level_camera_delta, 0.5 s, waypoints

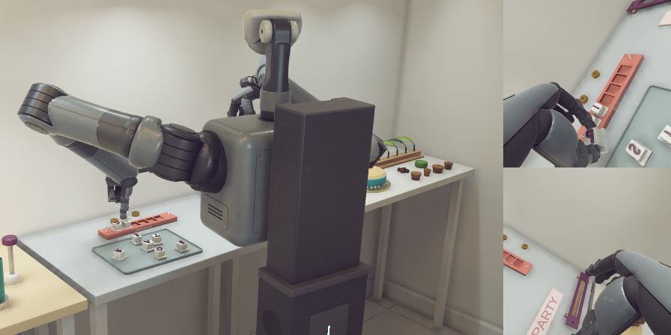R -8 441 1841, 0 100 0, -57 0 82, 96, tips 17 -13 122, 29 106 123, 6 107 125, -18 107 121. L -334 668 1711, -1 100 -5, 27 -4 -96, 8, tips 15 -29 123, 25 -61 124, 6 -44 63, -14 -42 56. Base. Camera 763, 1 29 96, 100 -4 0

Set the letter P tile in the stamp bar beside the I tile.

R500501501500500500500 L511526600493414508492t504483495i499518493m500500500r500500500 B500500499
